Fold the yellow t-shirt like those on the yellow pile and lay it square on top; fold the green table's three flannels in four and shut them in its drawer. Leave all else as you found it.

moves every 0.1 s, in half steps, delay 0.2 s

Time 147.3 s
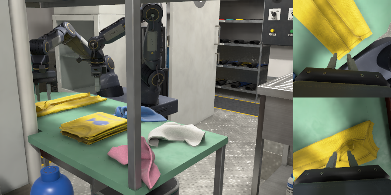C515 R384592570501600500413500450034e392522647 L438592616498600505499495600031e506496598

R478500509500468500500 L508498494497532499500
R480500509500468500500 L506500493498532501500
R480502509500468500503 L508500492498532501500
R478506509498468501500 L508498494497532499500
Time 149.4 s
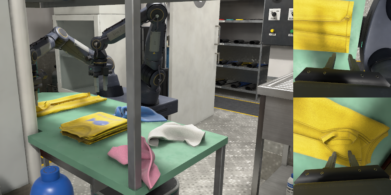C515 R369602575501600500467500405037e381528651 L443592610500600500569500572039e510496597

R530500489
R534500488
R535500489
R535498489
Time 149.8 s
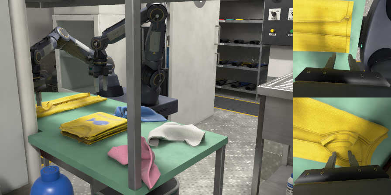C515 R374603572501600500467500405037e383528649 L443592610500600500569500572039e510496597

R535498489
R535498489
R533496490
R529492492
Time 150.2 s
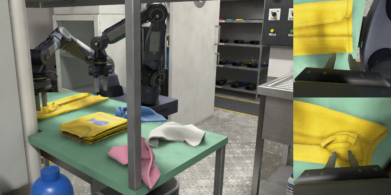C515 R383603569501600500467500405037e387528646 L443592610500600500569500572039e510496597

R526484495
R522476499
R516472502
R512474503
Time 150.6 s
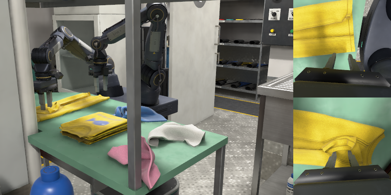C515 R388600568501600500467500405037e390527645 L443592610500600500569500572039e510496597

R511480504
R508486503
hold
R501496502
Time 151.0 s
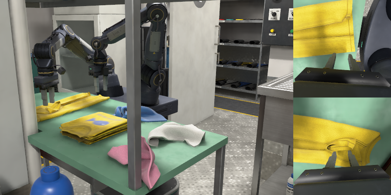C515 R391596568501600500467500405037e391525645 L443592610500600500569500572039e510496597

hold
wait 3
R500494515 L500500504
R500488530498504501500 L501500506500498500500
R498482546498506501500 L501500508500494500500
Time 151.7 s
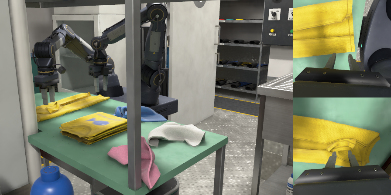C515 R391595568501600500467500405037e391525646 L443592610500600500569500572039e510496597

R497480558501508502500 L502502510498494501500
R500478572501510502500e487462560 L502502510498492501500
R506478580500510500500 L503502512500490500497
R516486587500508500500 L504502514500490500500
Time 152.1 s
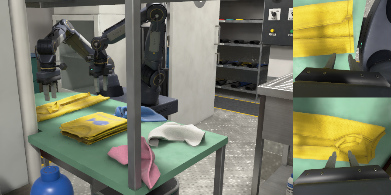C515 R390592577500600500464499407037e390518654 L443592611500600500567500574039e510496598

R528496586500506500500 L504502514500490500500
R535500587502506499500 L503504512500490500500
R535502587502508499500 L503504512500490500500
R535504587502508499500 L503502512500490500500
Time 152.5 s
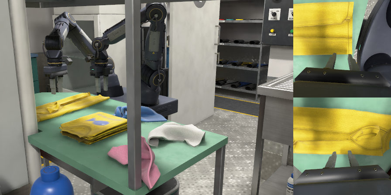C515 R395590597499600499457499410037e390506674 L443593614500600500560500580036e509496598

R538504588500506500497 L503504512500490500500
R537502586500506500500 L503508512500492500500
R537504586502506499500 L504512509500494500497e492504491
R538508577502506499500 L502518506500496500500
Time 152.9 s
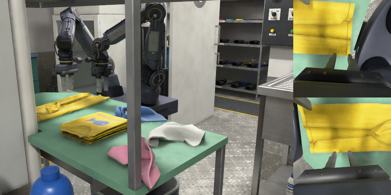C515 R403591616499600499452499412036e395499689 L444594616500600500554500584036e508496598

R536516569500506500500 L502522504
R533528547 L501522502
R529538527 L503520501
R523538512 L502514499
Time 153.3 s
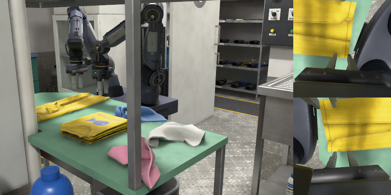C515 R411594632499600499448499414034e400496699 L444598617500600500552500585033e505497596

R518530507 L501510502
R511516504 L501506502
hold
hold
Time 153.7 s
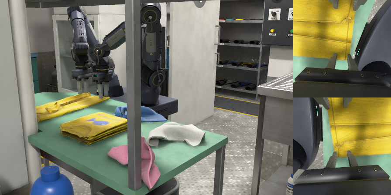C515 R415601634499600500448499414034e399497696 L444601617500600500552500585033e503497595

R501498502
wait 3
L502498499
hold
hold
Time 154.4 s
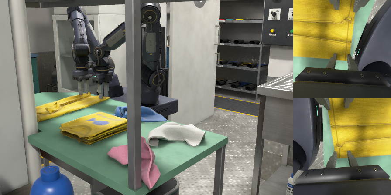C515 R415601634499600499448499414034e399497696 L444602617500600500552500585033e503497595

hold
R499506498 L501506502
R498512494 L500510500
L500508500
R502502499500500500500
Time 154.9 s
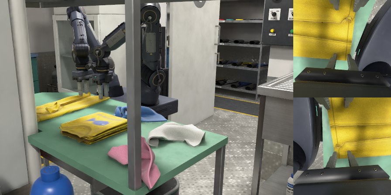C515 R415602634499600500448499414034e398497695 L444603617500600500552500585033e503497595

hold
hold
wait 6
R502502499 L501502502
R502504499 L501504502
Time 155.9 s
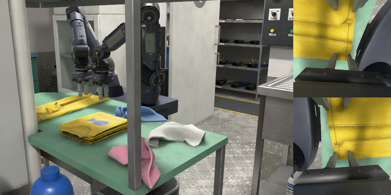C515 R415603634499600500448499414034e398497694 L444603617500600500552500585033e502497594

R501504502 L503504501
R501504502 L503504501
hold
R501502502500500500495 L502502499500500500495
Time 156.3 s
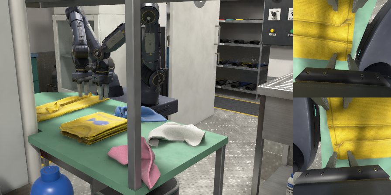C515 R415604633499600500448499414034e397497693 L444604617500600500552500585033e502498594

L502502499
R500504500
L501504502
hold
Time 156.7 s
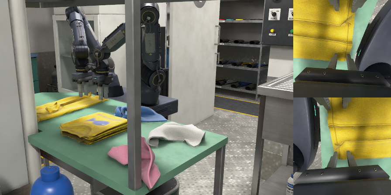C515 R415604633500600500449500414029e397498693 L444604617500600500552500585028e502498594

hold
R500502500500500500497 L502502499500500500497
hold
R499504498500500500496 L499504498500500500497
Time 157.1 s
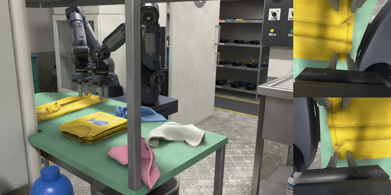C515 R415604633500600500449500414027e397498692 L444604617500600500552500585026e501498594

L499504498
R497502499500500500496 L498502496500500500495
R497504497 L500504496
R497504497500500500496 L500504496500500500497
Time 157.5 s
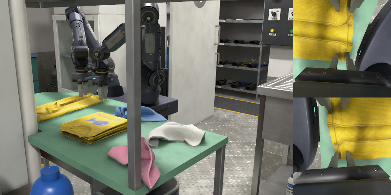C515 R415604633500600500449500414020e397498692 L443604616500600500552500585019e501498594

hold
R499504498500500500496 L499504498500500500496
R499504498 L498504496
R497504499501500502496 L500504496500500500497
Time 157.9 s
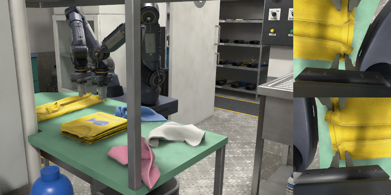C515 R414604632500600500449500414014e397498692 L443604616500600500552500585013e501498593

R497504499 L500502496
R497504499500500500495 L500504496497498499495
R497504499500500500495 L498504496497498499495
R497504499 L501504497500500500500
